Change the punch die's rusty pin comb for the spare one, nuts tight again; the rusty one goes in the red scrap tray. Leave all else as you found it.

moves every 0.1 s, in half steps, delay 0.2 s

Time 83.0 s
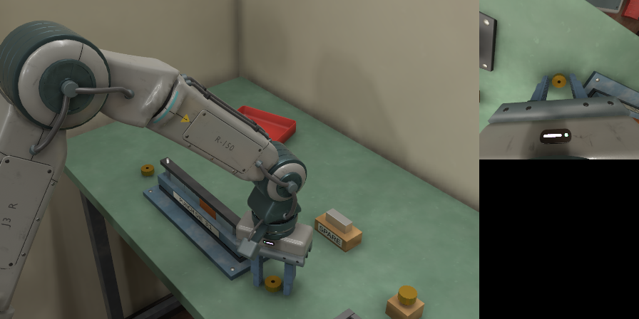C535 R509680421500600500408500539041e449566389

R499478501503518503500
R497454503508536506500
R496424504513560513500
R493404510514580520500
R478408529512596527500
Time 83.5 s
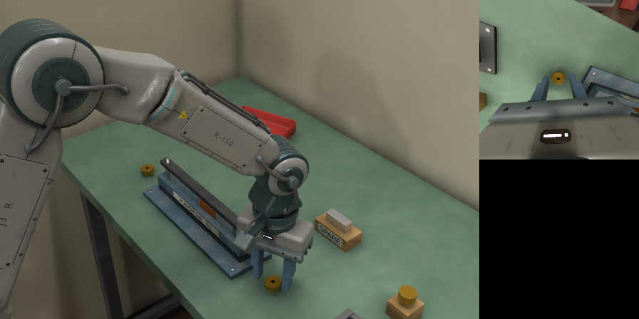C535 R508673422497600504417496555041e446563386

R463426553511604531500
R445458579508600537500e476496512
R434484593505594540500
R428496601501590541500
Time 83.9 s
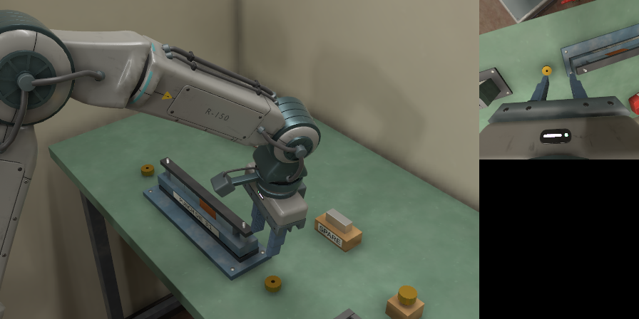C535 R503656430485597520474477594041e440560384

R427498600498588544500
R428498598498586547500
R432502594497580548500
R445516576495564541500
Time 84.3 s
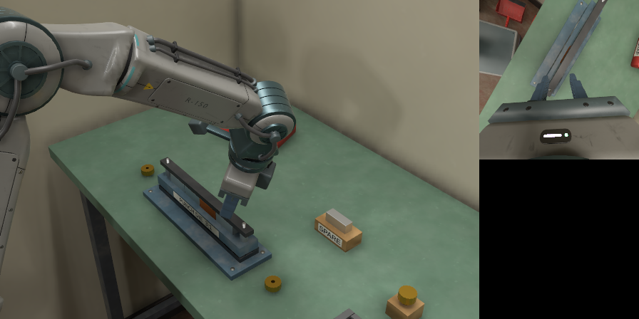C535 R488655450473590534543480588041e437562389

R460532553494546531500
R480540528497524517500
R494536508500508506500
R500522500
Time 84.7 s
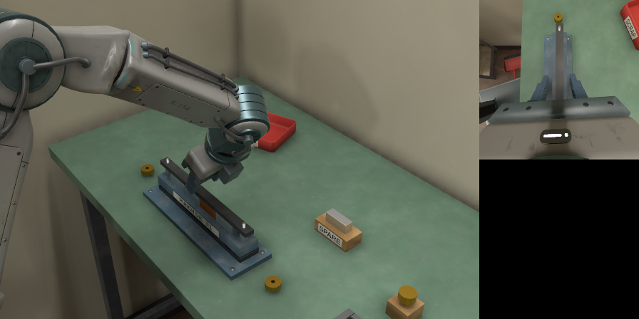C535 R477660465466583544579500561041e437564395

hold
hold
hold
R501500499500500500460
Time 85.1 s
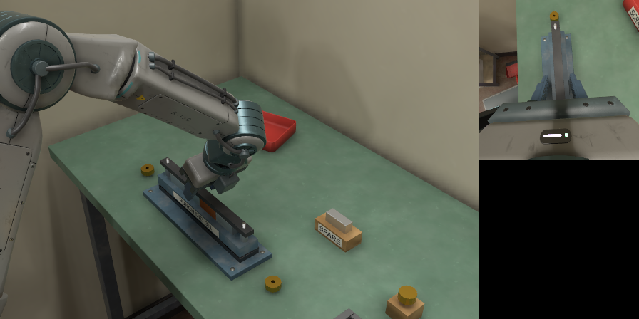C535 R477663465466583544579500561041e438565396

R501500499500500500460
R500500500500500500467
hold
R500498500
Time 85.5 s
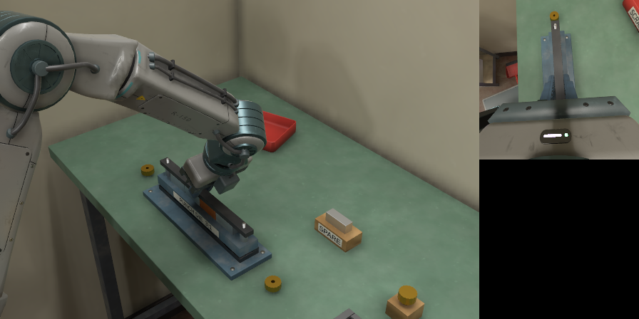C535 R477663465466583544579500561017e438565396

R500486500
R500472500
R500462500
R504460504
R520470520
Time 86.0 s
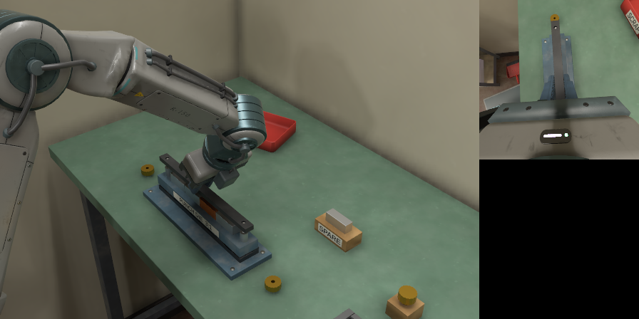C535 R477658465466583544579500561017e436564394

R536484537
R553496557
R564500571
R566510573
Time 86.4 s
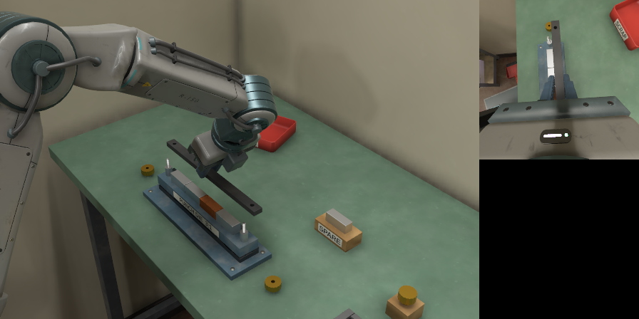C535 R483655473466583544579500561017e440568399

R559524566
R541552544
R522574526e526548536
R510578507e515536527
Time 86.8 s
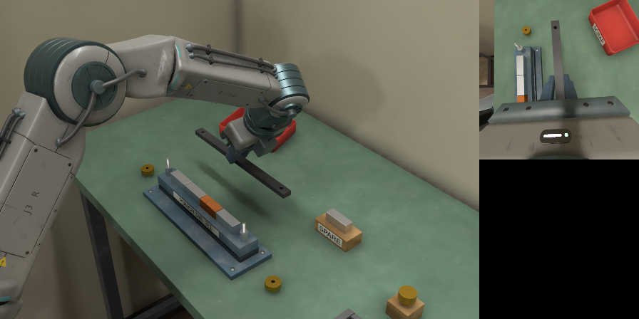C535 R496663487466583544579500561017e450581410

R501566501
R500548497
R500534497
R500522497
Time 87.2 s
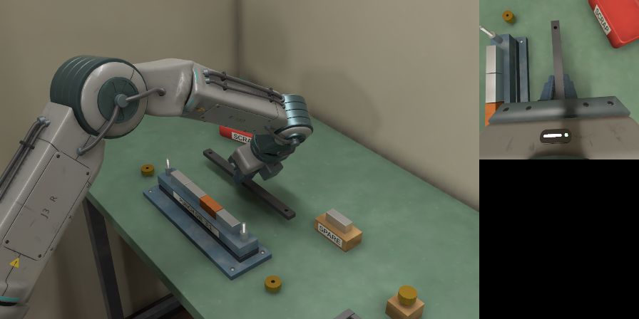C535 R496675487466583544579500561017e453587414

R499518499
hold
R500502500
hold
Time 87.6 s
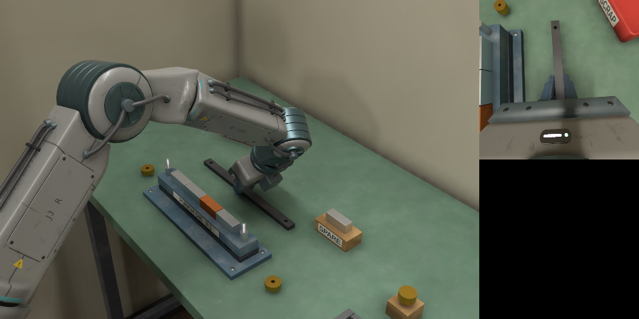C535 R496679487466583544579500561017e454589415

hold
R500500500500500500525
hold
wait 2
R499490499
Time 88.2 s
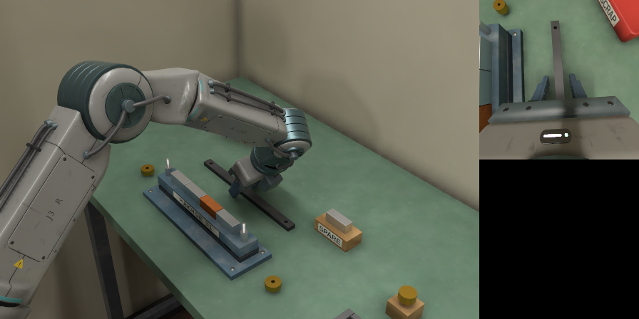C535 R496679487466583544579500561042e454589415

R499470499
R500440500499500499500
R501414499497500497500
R494406486497500497500
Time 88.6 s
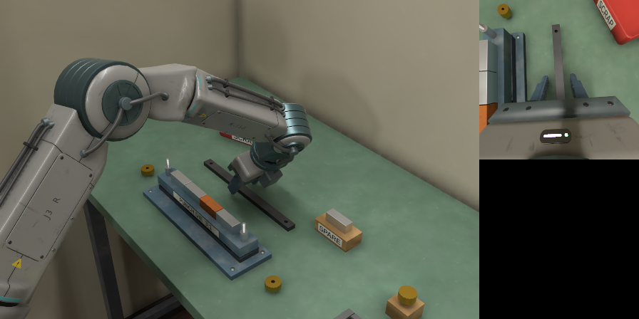C535 R496671487467583544579500561042e453586414

R482416462497500497500
R467442435496500499500
R456472415496500499500
R452496405496500499500
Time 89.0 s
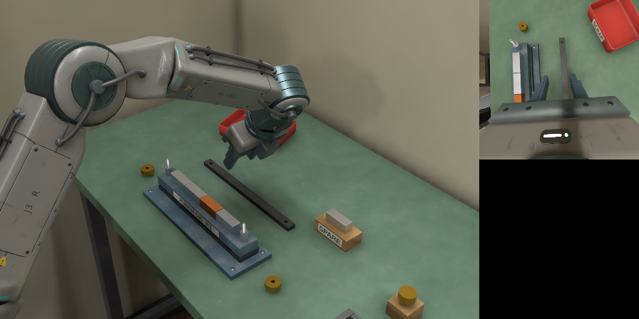C535 R493656480468585542580500561042e445575406

R452506408497500497500
R461522426497498497500
R476544453
R490556479
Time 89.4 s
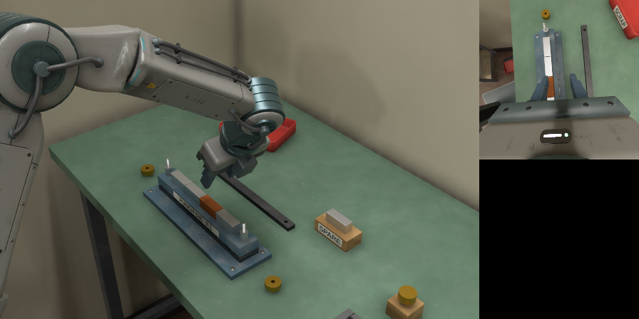C535 R483657461470586541580499561042e437564394

R496550493
R499532499
R500514500
hold
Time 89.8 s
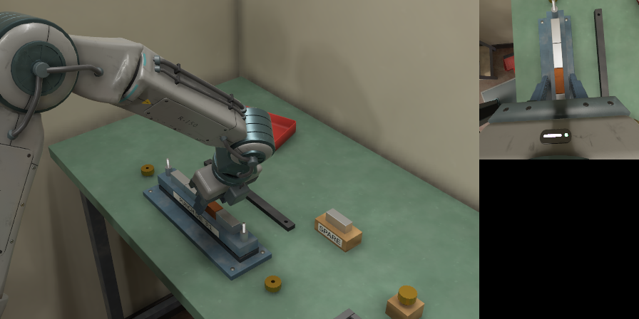C535 R482667459470586540579500561042e439566396

hold
hold
R500500500500500500460
R500500500500500500460
R500500500500500500460
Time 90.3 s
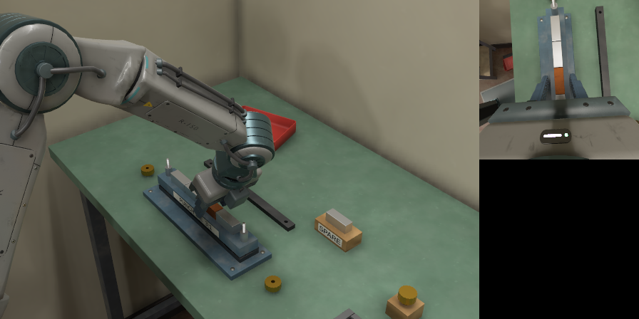C535 R482667459470587540579500561025e439566396

hold
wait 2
R500492500
R500478500
R500462500
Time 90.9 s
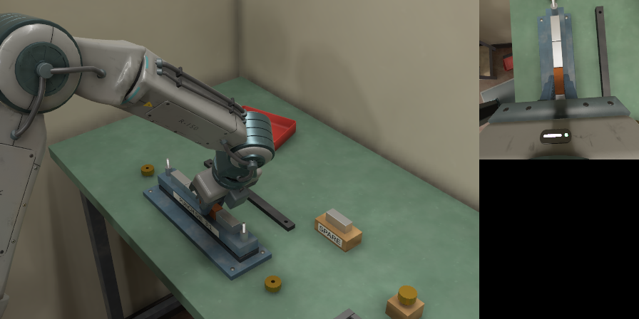C535 R482667459470587540579500561017e439566396

R500450500
R503438503499504499500
R504432507499512496500
R510440533501520493500
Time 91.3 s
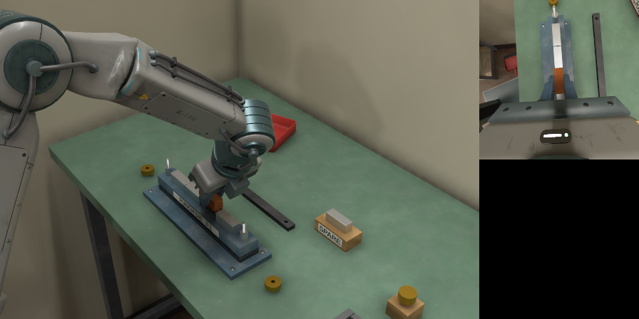C535 R482659459470587540579499561017e436563392

R518464567502526490500e480504520
R524488596502526490500
R526498609502528490500
R529498609504530490500
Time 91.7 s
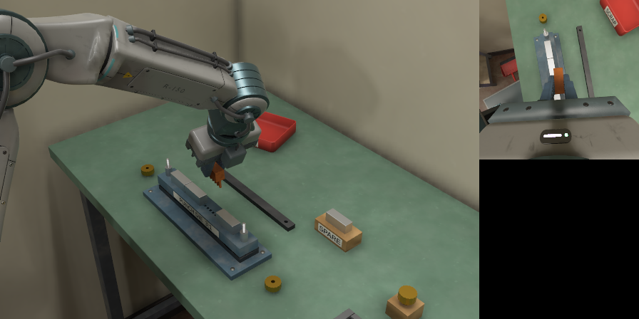C535 R485649471483588544588494546017e432563395

R527498611507528490500
R527502611507528490500
R528504609507528490500
R528510609510528490500
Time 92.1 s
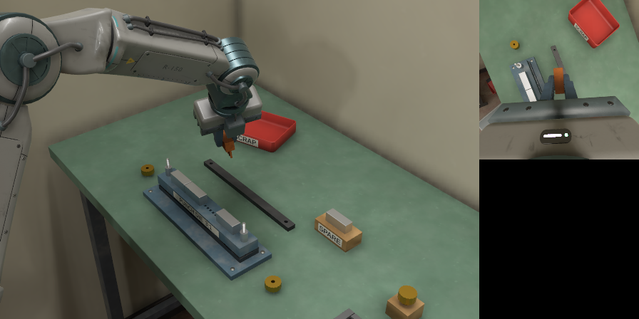C535 R491649494498587549596487527017e431571408

R528516609511530492500
R527524608511530492500
R527530605513528490500
R524534594513524490500
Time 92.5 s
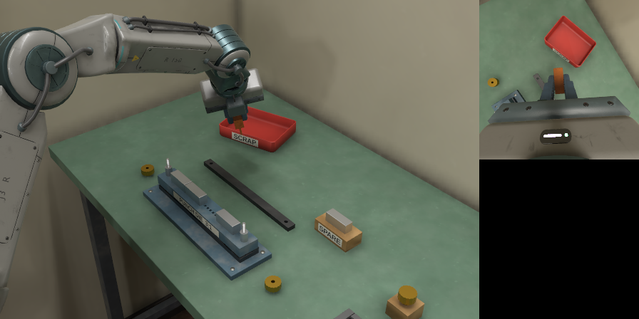C535 R496651514511584553598482508017e431583422

R522534579513522493500
R516530562510516496500
R514522545507512496500
R510514527506508497500
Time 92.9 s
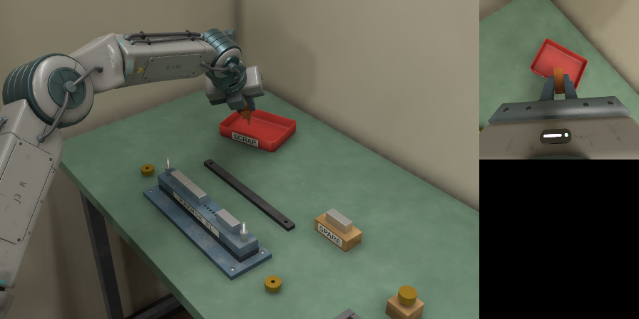C535 R500659534526578557597477488017e431599433

hold
hold
hold
hold
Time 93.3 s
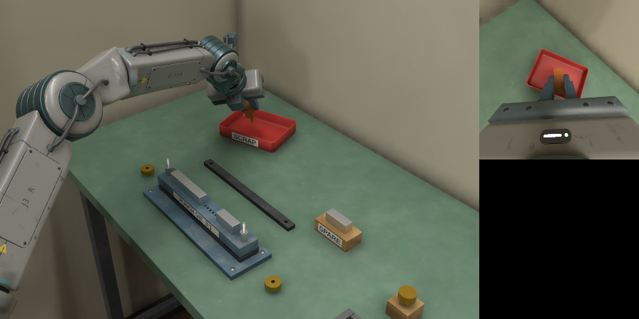C535 R501661538529577558596476484017e432603435

R507516510
R512534521
R512548521
R506548511
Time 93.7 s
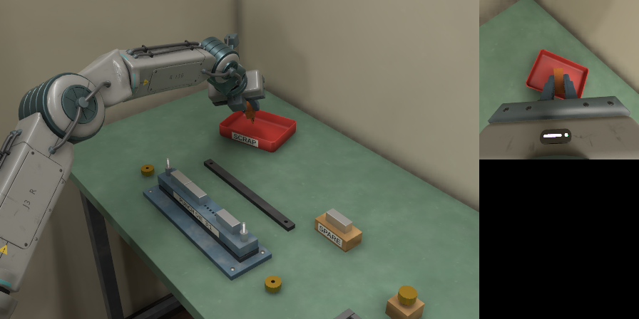C535 R503664540529577557596476485017e434607437

R503538503
R500528500
hold
R499502499
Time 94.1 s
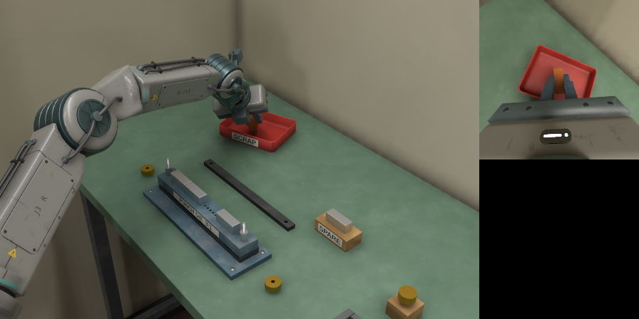C535 R504673542529576558596476484017e435612438

hold
hold
R500502500500500500525
hold
hold
